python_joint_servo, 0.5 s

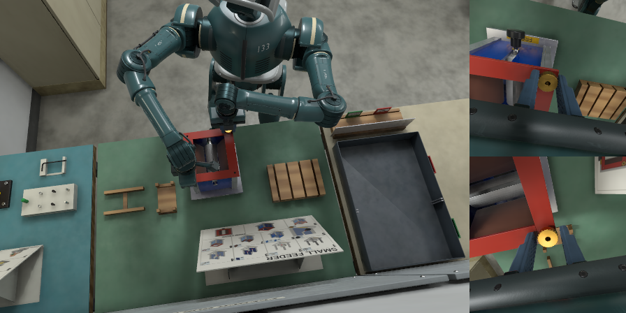R joints 118 17 -119 66 -58 85 115, 558 -117 210, 0 0 -100, 96 27 0, 36. L joints 105 12 -85 101 -74 96 -76, 366 -23 208, 1 1 -100, -24 97 0, 26. Torso joints 406. Base. Camera 840 71 1209, -35 -5 -93, -14 99 0
right.servo_j([2.063, 0.290, -2.070, 1.156, -1.004, 1.475, 2.011])
right.gripper.move(0.036)
left.servo_j([1.834, 0.211, -1.479, 1.761, -1.298, 1.670, -1.326])
left.gripper.move(0.026)
torso.move(0.406)
base.move(0.000, 0.000, 0.000)

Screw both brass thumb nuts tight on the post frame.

right.servo_j([2.035, 0.306, -2.014, 1.157, -1.053, 1.502, 1.623])
right.gripper.move(0.000)
left.servo_j([1.834, 0.209, -1.479, 1.760, -1.297, 1.671, -1.331])
left.gripper.move(0.000)
